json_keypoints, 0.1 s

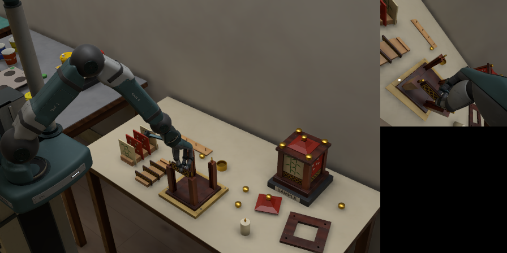R 296 464 176, 17 -26 -95, 9 96 -25, 3, tips 15 37 125, 24 54 126, 7 55 125. Base. Camera 1262 -512 1361, -55 59 -59, 76 65 -7
{"arm": {"points": [275.5, 495.1, 290.3, 294.5, 453.0, 179.0, 296.6, 474.8, 173.4], "thumb": [14.7, 37.2, 124.6], "index": [23.7, 54.4, 125.8], "middle": [6.7, 55.3, 125.0]}, "base": [0.0, 0.0, 0.000]}

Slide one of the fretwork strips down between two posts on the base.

{"arm": {"points": [276.3, 493.1, 282.1, 295.1, 452.0, 170.5, 297.1, 471.3, 165.5], "thumb": [15.9, 41.5, 123.3], "index": [23.2, 51.7, 125.1], "middle": [6.5, 53.7, 124.3]}, "base": [-0.2, 0.0, 0.000]}
